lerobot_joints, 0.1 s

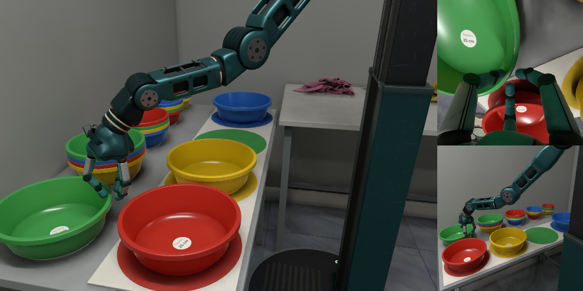R joints -43 38 44 -12 -38 -164, 520 383 80, 7 5 -100, -84 -54 -9, 23, tips 0 -20 152, 17 10 153, -17 10 153. Torso joints 751. Base. Camera 119 992 495, 22 -89 -40, -97 -24 -1
{"j1.pos": -42.6, "j2.pos": 38.4, "j3.pos": 43.9, "j4.pos": -11.5, "j5.pos": -38.3, "j6.pos": -163.9, "grip.pos": 15, "thumb_x.pos": 0.0, "thumb_y.pos": -19.6, "thumb_z.pos": 152.4, "index_x.pos": 17.2, "index_y.pos": 9.9, "index_z.pos": 152.9, "middle_x.pos": -17.1, "middle_y.pos": 9.9, "middle_z.pos": 152.7, "t1.pos": 751.4, "forward.pos": 0.0, "left.pos": 0.0, "turn_left.pos": 0.0}

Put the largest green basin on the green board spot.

{"j1.pos": -42.6, "j2.pos": 38.9, "j3.pos": 41.4, "j4.pos": -12.2, "j5.pos": -36.2, "j6.pos": -163.0, "grip.pos": 10, "thumb_x.pos": 0.0, "thumb_y.pos": -17.8, "thumb_z.pos": 152.4, "index_x.pos": 12.3, "index_y.pos": 7.0, "index_z.pos": 152.9, "middle_x.pos": -12.2, "middle_y.pos": 6.9, "middle_z.pos": 152.7, "t1.pos": 751.4, "forward.pos": -0.1, "left.pos": 0.0, "turn_left.pos": 0.0}
